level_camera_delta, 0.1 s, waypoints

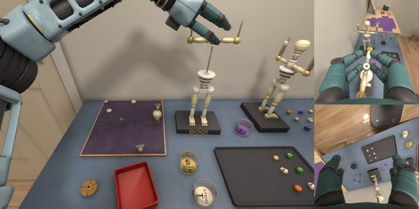R 375 105 127, 0 100 0, -94 0 34, 112, tips 19 -66 131, 19 66 131, -19 66 131, -19 -66 131. L 148 84 406, 85 51 12, 13 0 -99, 13, tips 19 15 131, 19 -15 131, -19 -15 131, -19 15 132. Base. Head 20 37. Camera 403, 0 61 80, 100 0 0

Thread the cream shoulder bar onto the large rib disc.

R500500500i500500500m500500500r500500500 L500506500t500500501i500500500m500508497r500492498 B500500500 E495501
